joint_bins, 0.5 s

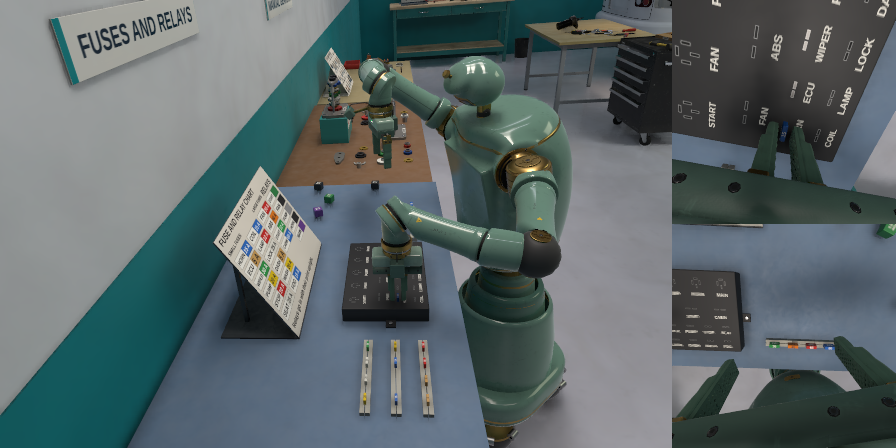R joints 141 18 -92 100 -92 114 -135, 411 -27 257, 0 0 -100, 0 -100 0, 110. L joints 92 68 -73 112 129 -120 158, 477 351 56, 0 1 -100, -96 27 0, 15. Torso joints 213. Base. Camera 724 1247 765, -11 -87 -48, -98 17 -8

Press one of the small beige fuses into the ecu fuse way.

128 128 128 128 128 128 128 255 142 137 130 115 148 109 119 51 128 128 128 128
